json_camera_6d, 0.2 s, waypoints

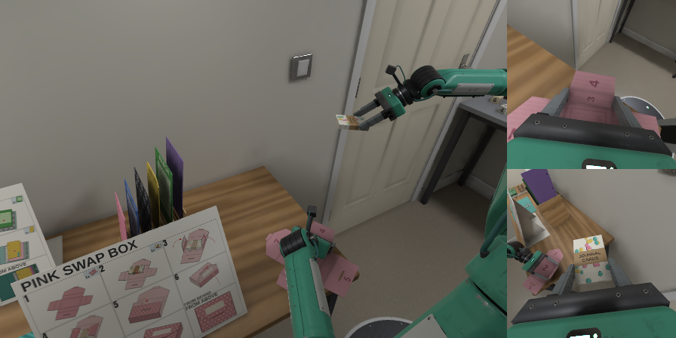R 342 -156 954, -78 47 42, 4 -63 78, 63. L 203 220 937, 44 12 89, 82 35 -45, 85. Base. Camera 781, -1 -78 -62
{"right": {"position": [0.342, -0.156, 0.954], "rotation": [-0.624, -0.624, -0.470, 0.040, -0.626, 0.779], "gripper": 0.063}, "left": {"position": [0.203, 0.220, 0.937], "rotation": [0.369, -0.928, -0.053, 0.819, 0.352, -0.453], "gripper": 0.085}, "base": [0.000, 0.000, 0.000]}

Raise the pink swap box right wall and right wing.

{"right": {"position": [0.342, -0.156, 0.954], "rotation": [-0.624, -0.624, -0.470, 0.040, -0.627, 0.778], "gripper": 0.050}, "left": {"position": [0.207, 0.223, 0.934], "rotation": [0.326, -0.938, -0.118, 0.828, 0.343, -0.443], "gripper": 0.082}, "base": [0.000, 0.000, 0.000]}
